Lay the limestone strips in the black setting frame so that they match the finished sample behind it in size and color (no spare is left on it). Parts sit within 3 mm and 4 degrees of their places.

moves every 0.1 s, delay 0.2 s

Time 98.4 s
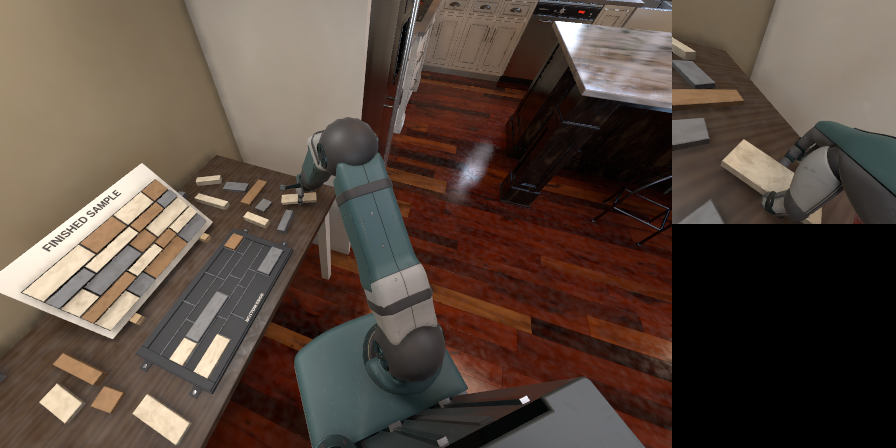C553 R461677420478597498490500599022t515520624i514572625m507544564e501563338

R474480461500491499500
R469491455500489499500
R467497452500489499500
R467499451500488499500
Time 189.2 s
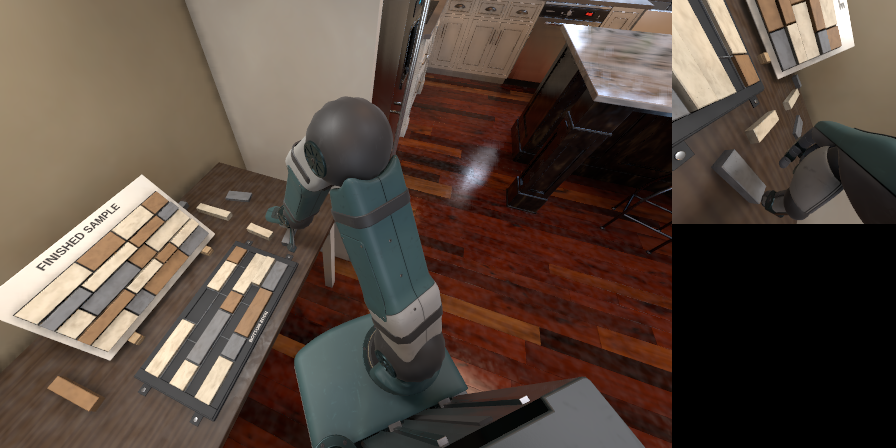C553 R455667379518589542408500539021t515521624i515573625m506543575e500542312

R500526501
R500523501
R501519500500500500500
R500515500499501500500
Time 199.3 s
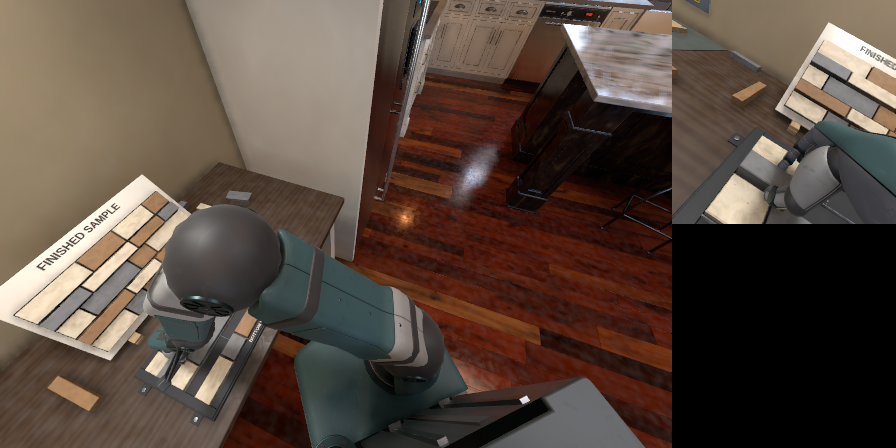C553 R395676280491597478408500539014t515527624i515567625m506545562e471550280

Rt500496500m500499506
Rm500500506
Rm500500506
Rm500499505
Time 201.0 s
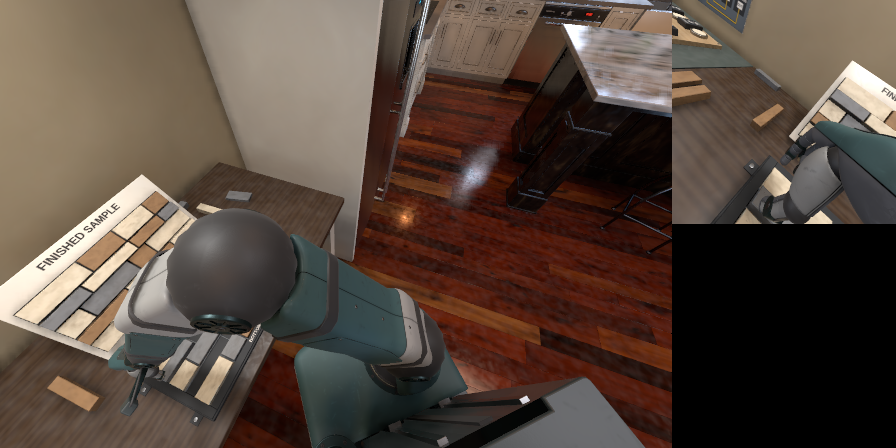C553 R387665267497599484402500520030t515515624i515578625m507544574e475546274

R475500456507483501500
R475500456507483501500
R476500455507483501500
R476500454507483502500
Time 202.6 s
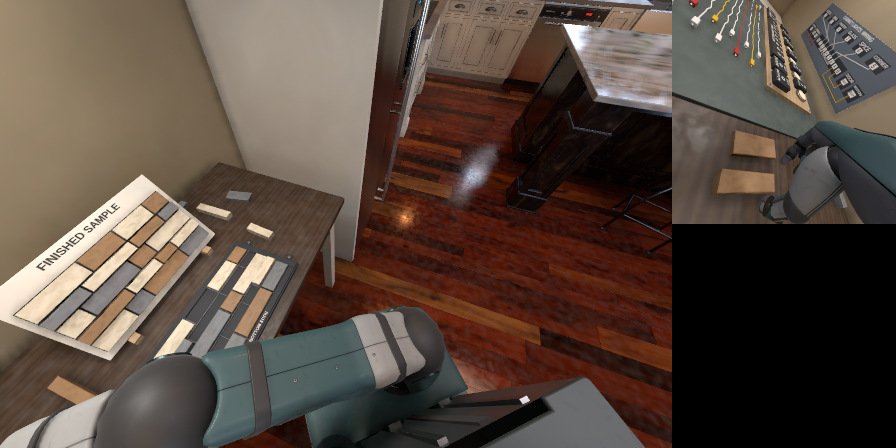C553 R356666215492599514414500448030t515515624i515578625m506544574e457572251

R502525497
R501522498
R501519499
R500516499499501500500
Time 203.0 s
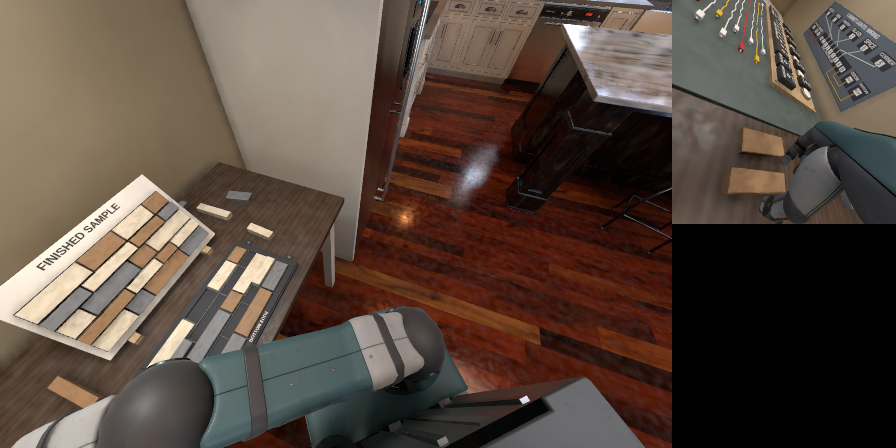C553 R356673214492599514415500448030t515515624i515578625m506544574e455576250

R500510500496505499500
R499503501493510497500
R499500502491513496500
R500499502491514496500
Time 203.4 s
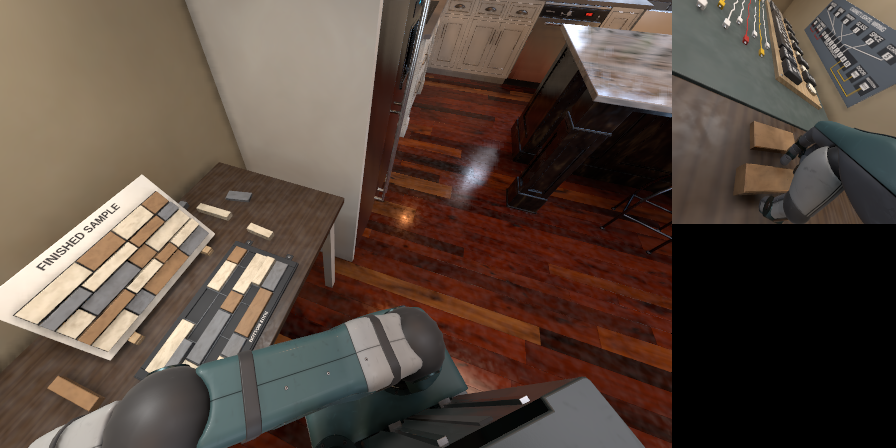C553 R356680213493599512413500451030t515515624i515578625m506544574e454580249

R500500502490515496500
R500499503489515497500
R500500503489515497500
R500500503489515498500
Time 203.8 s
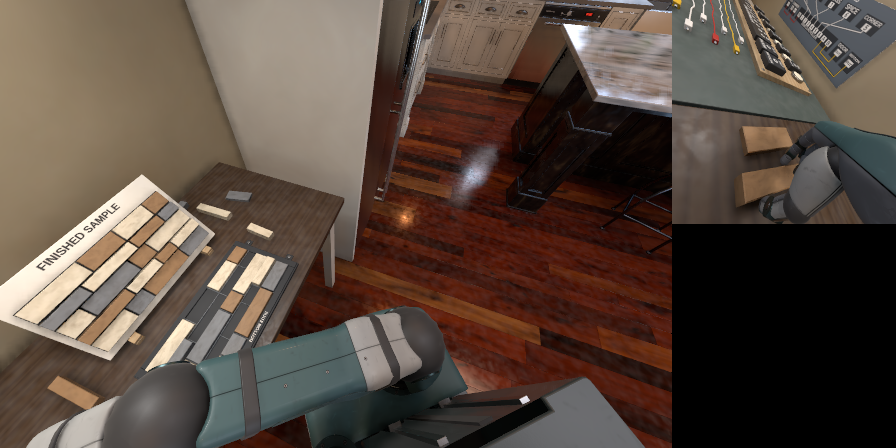C553 R356680213500600499405500469031t515515624i515578625m506544574e453580250

R500500503489515499500t501501501
R500500503489515499500
R500500502488514499500
R501500502489513500500t501501500
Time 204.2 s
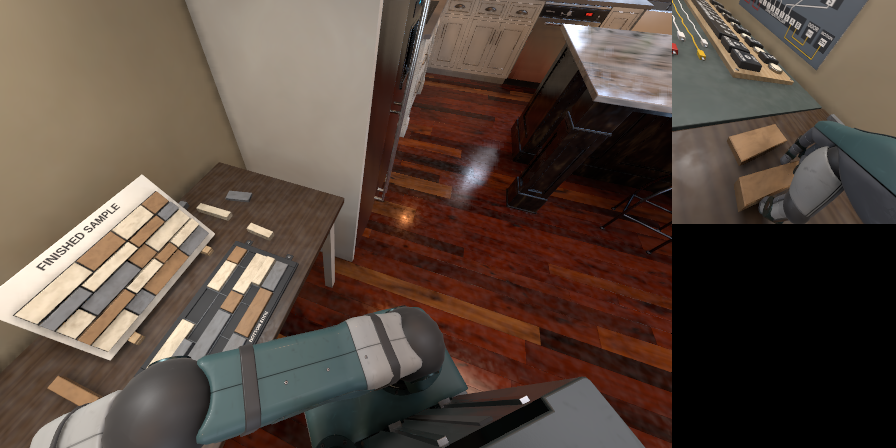C553 R356680214501599483400499491031t515515624i515578625m506544574e453579251

hold
R500500501501499500500
R499500499507492500500
R499500498510488500500
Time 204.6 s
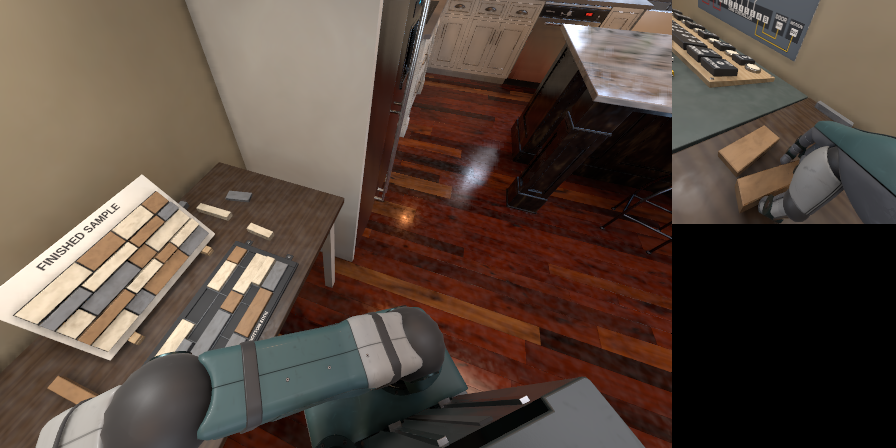C553 R356680214497595470400500508031t515515625i515579625m506544574e454577252

R500499498511486500500
R500499498512485501500
R500499498511484502500
R500499498511485502500t500505500i500495500
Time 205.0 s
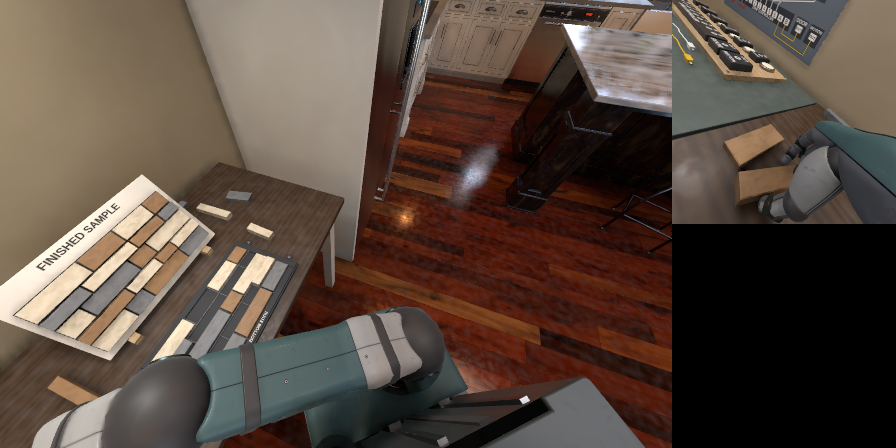C553 R356680214501598482400500493030t516516625i515578625m506544574e453579251

R501500498511485503500t500502500i500498500
R501500498510485503500t500504500i500496500
R502500498510485504500t499501500i500498500
R501500498510485504500t500502500i500498500
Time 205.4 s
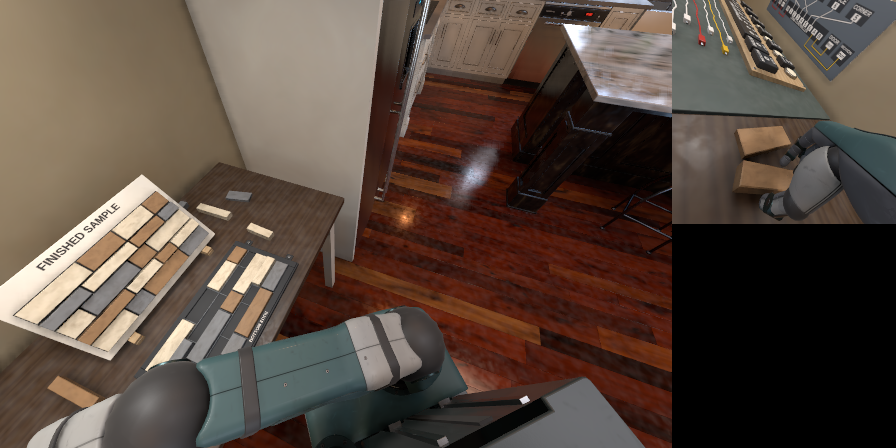C553 R356680214500600498404499471026t516518625i515575625m506544574e453580250

R502500498510485505500i500498500
R502500498510485506500t500501500i500499500
R502500498509485506500
R502500498509486507500
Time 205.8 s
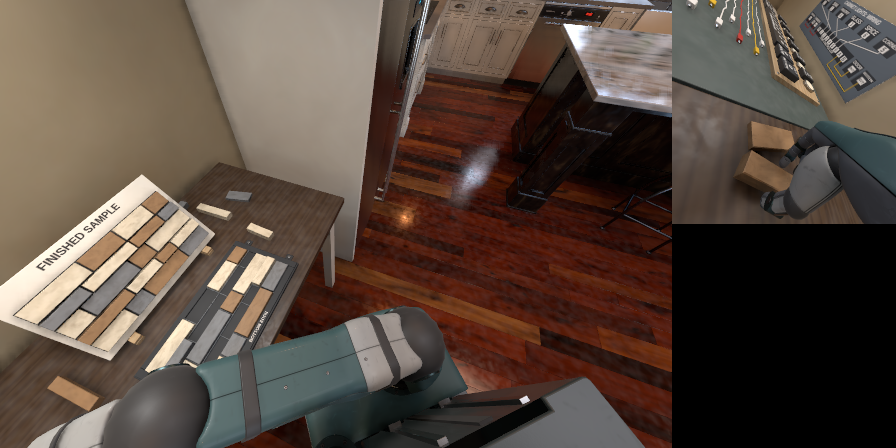C553 R356680214493599512413500450023t515520625i515573625m507544574e453580249

R502500499508488507500
R502500500507490506500
R501500500504494503500
hold
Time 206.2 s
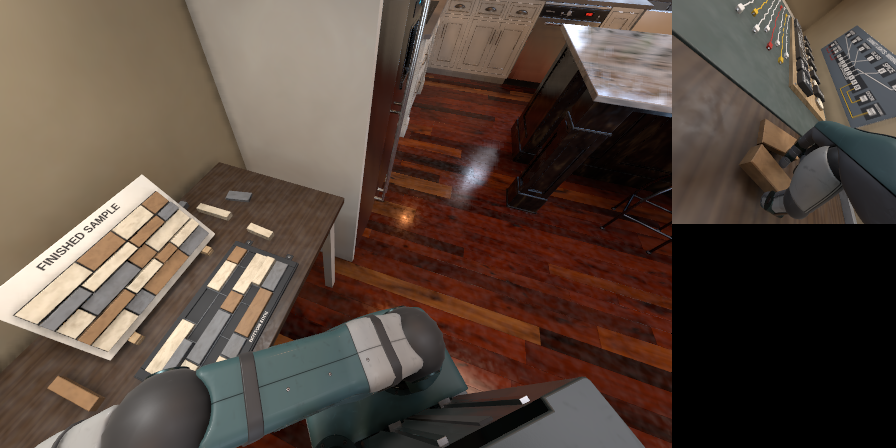C553 R357680213480595522425499434023t515520625i515573625m507544574e454578248

hold
hold
Rt500506500i500495500
hold
Rt500506500i500495500
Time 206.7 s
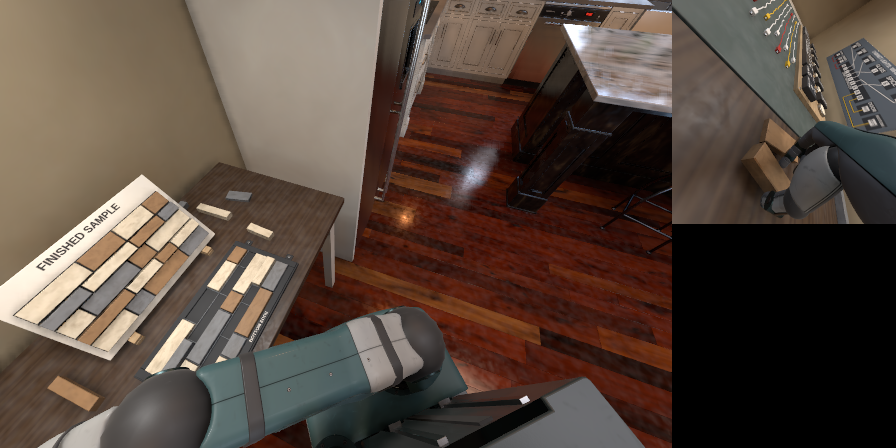C553 R357680213476594524429500430023t515520625i515573626m507544574e455578248

Rt500506500i500494500
Rt500505500
Rt500504499i500496499
Rt500510497i501490497m500500498
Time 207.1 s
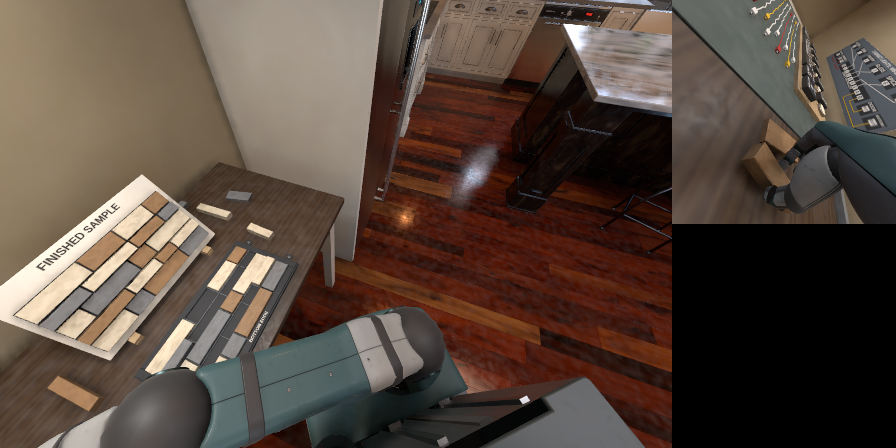C553 R357680213476594524429500430013t515527625i515567626m507544574e455578248

Rt501517494i502483494m500500497
R500499500t502519494i503482494m500500497
Ri503482494m500500497
R500493500t501519494m500500497
R500483500m500500497
R503472505500501500500m500500497
R507463514499503500500
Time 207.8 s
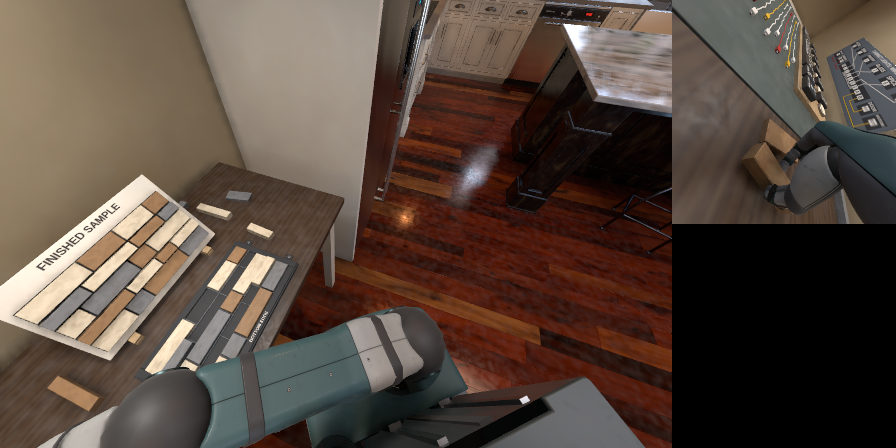C553 R357679213476594524429500430011t516528624i515565625m507544569e455578248

R513466527499505499500m500500497
R519477540498508498500
R523490548498510497500
R523496551497511497500i503482494m500501498
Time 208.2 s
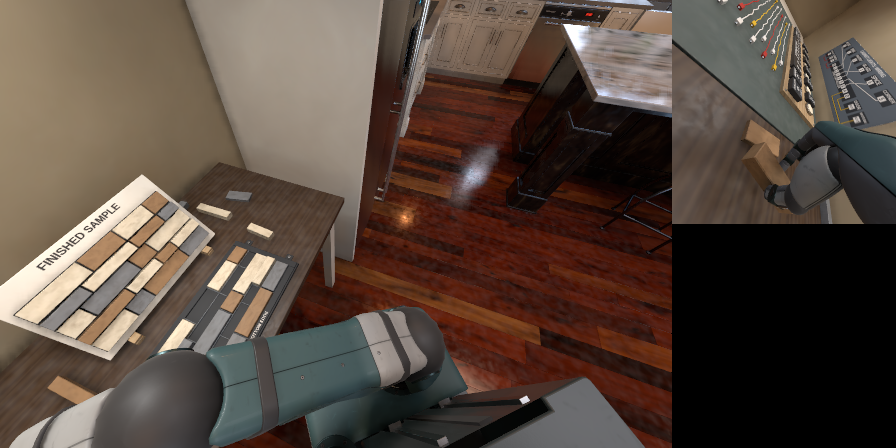C553 R359667219477594524426499433011t515528624i515565625m507544566e460567252

R524498553498512498500
R524499553498512498500
R524499553498512498500
R524499553498513498500
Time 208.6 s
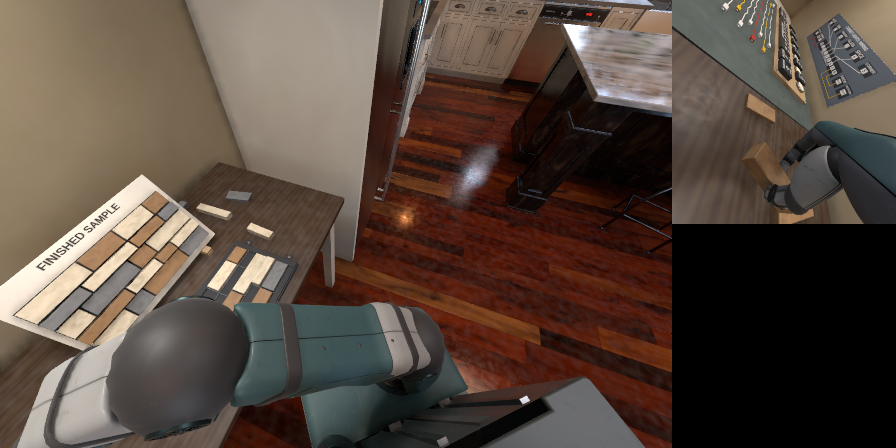C553 R369664239484596523417499445011t515528624i515565625m507545563e466556261

R524498554497513498500
R524498554498513498500
R524499554498514498500
R525499554497514499500
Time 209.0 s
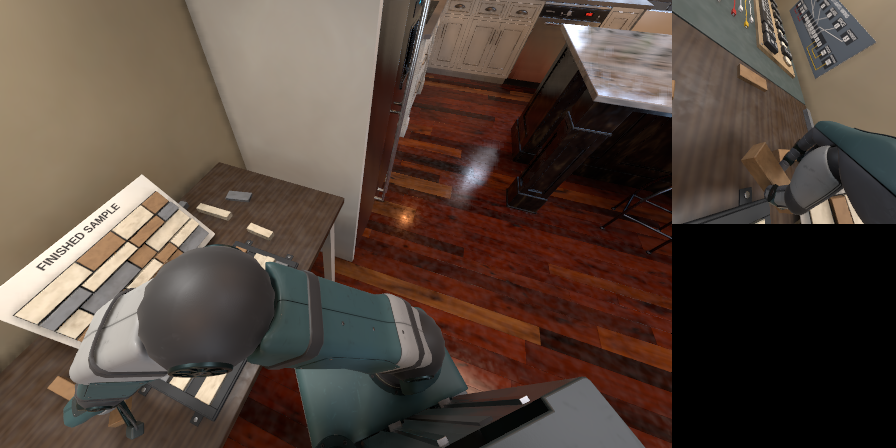C553 R380663260490597522408499461012t515528624i515565625m507545563e472549270

R525499555497515499500
R524498555498515499500
R524499555498515499500
R525499555498515499500
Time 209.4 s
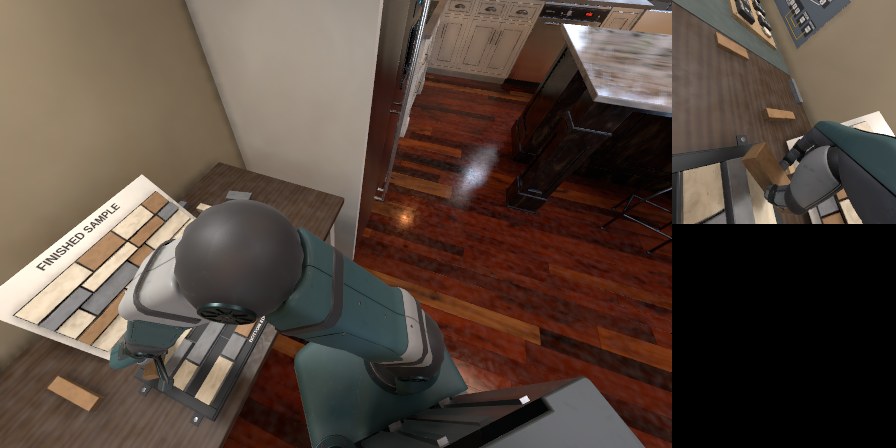C553 R390663282495598519402499480012t515528624i515566625m507545563e478544278

R525499555498516500500
R525498555498516500500
R525498555497517500500
R525498556497517500500
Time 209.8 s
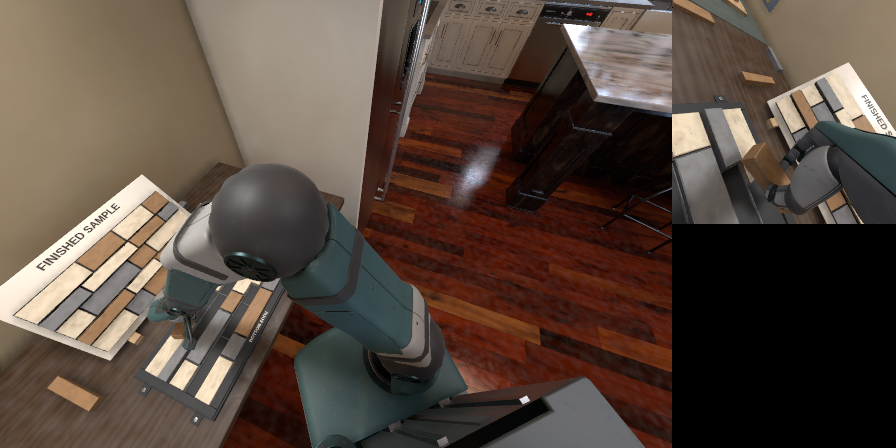C553 R400663303500599516400499502012t515528624i515566625m507545563e483542285

R525500554498516500500
R523503550498514500500
R518509539499511500500
R511517523500506500500
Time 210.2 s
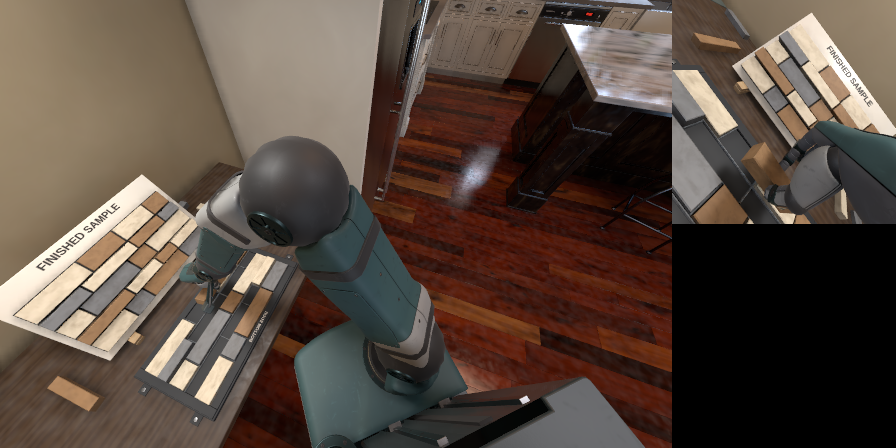C553 R410662324503599511403500526012t515528624i515566625m507545563e488540292

R505516511500503500500
R502508505
hold
hold
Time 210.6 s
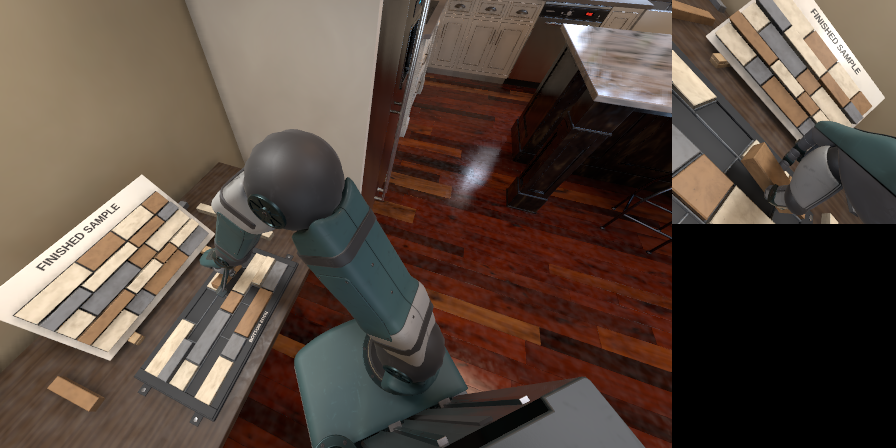C553 R416668334504599509407500536012t515528624i515566625m507545563e486543298

hold
R502505500
R503510500501499500500
R502513500
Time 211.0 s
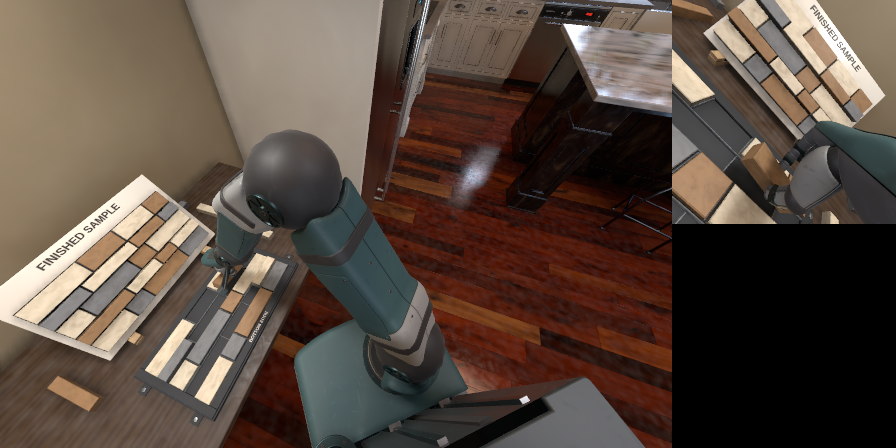C553 R416668335504599509407500537012t515528624i515566625m507545563e486543298

R501512500
R501510500
R500507500
R500506500
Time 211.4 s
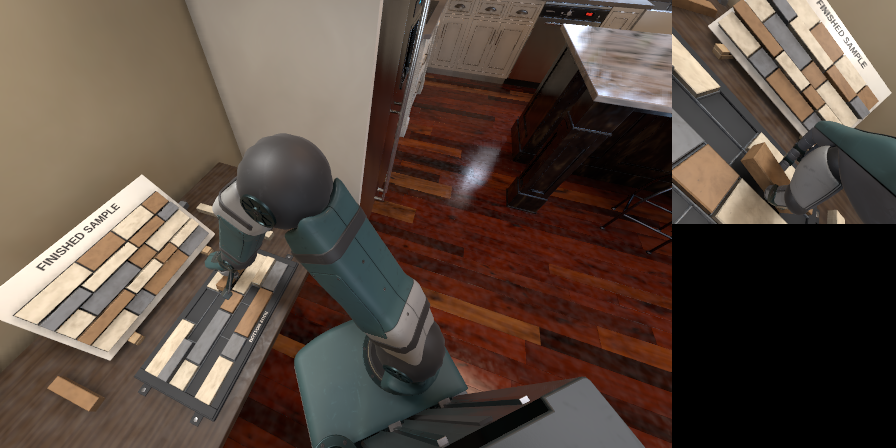C553 R416673335504599510407500536012t515528624i515566625m507545563e483545300

R500505499t501514496i502486496
R500503500t500505499i500495499
Rt500499500i500501500
Rt499497500i500503500
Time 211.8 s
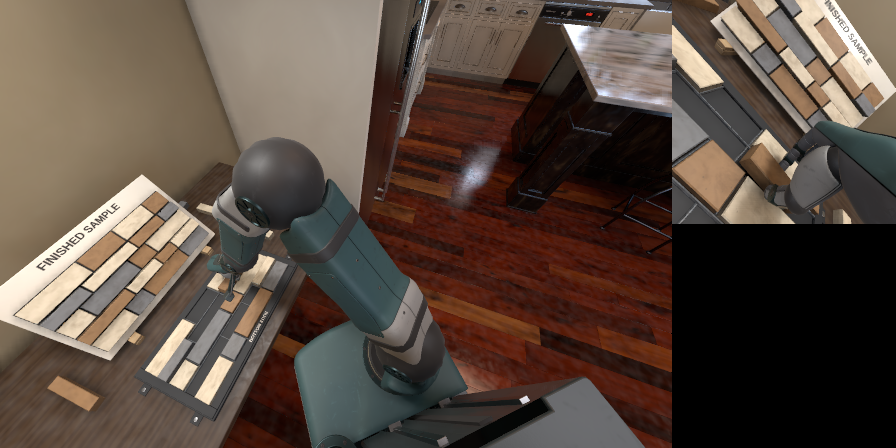C553 R416676335504599510407500536012t515528624i515566625m507545563e481547301

Rt499495500i500505500
Rt499494500i500505500m500499505
Rm500498507
Rt500498500i500501500m500498507
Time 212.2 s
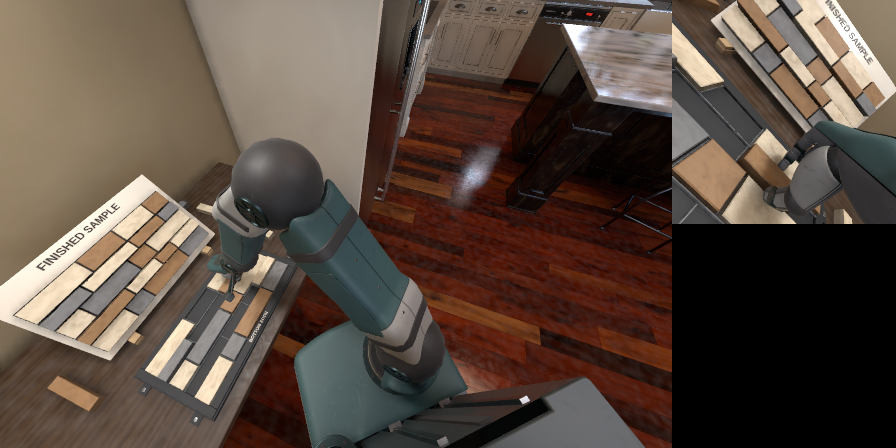C553 R416676335504599510407500536017t515525624i515569625m507545563e481547301

Rm499500506
hold
hold
R500490500m500501502
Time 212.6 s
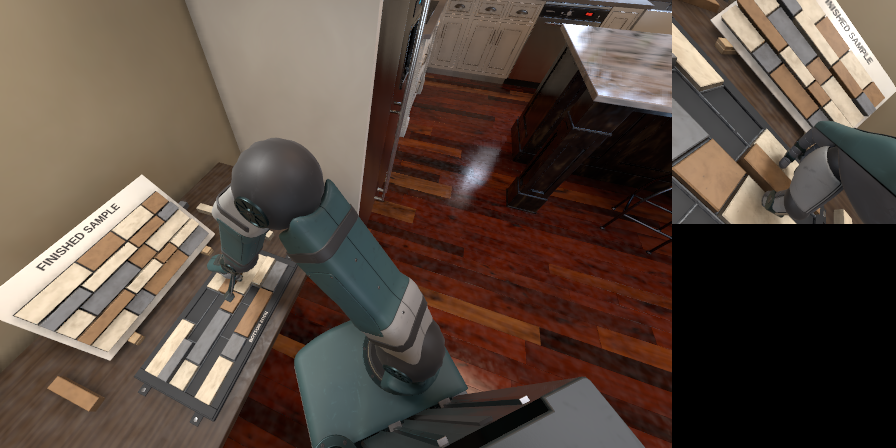C553 R416676335504599510407500536021t515521624i515573625m507543571e481547301

R501479501500501500500t500494500i500506500
R503472505498504501500m500500501
R506473512497507501500
R509482521495512502500
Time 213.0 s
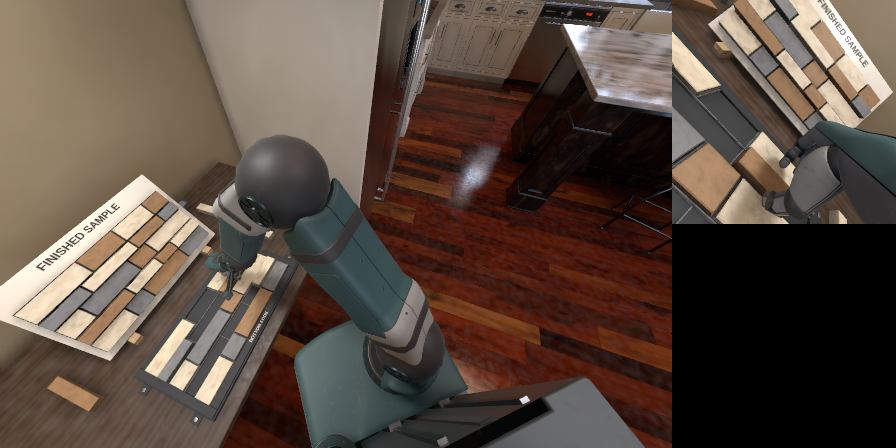C553 R416672335504599510407500536024t515520624i515574625m506544574e484545300

R512492528494516503500
R514498531494518504500
R515500532494518504500
R516500532494518505500
